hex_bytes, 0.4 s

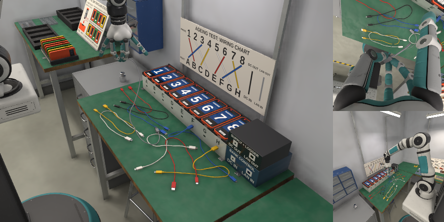R -193 532 1177, 0 100 1, 0 1 -100, 10, tips 0 -14 146, 100 -33 140, 7 11 146, -7 11 146, -94 -31 143. Base. Camera 861, -1 57 82, 100 1 0

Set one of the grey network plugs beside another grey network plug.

95C9ED5908087FD6D6FFF800800800800800800800800800800800800800800800800800800
